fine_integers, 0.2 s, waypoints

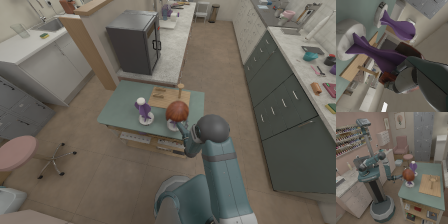R 267 531 180, 80 57 -18, -54 82 22, 0, tips 17 37 125, 22 52 125, 4 52 124. Base. Head 63 57. Camera -28 236 891, 25 48 -84, 89 -46 0
26660,53088,17951,-3551,17563,6121,12,1689,3686,12461,2151,5230,12546,378,5165,12435,0,0,0,10982,10010

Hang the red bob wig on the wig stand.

26633,53058,17756,-3541,17578,6142,0,2211,5254,11927,2068,4472,12247,463,4371,12066,18,0,0,10980,10009
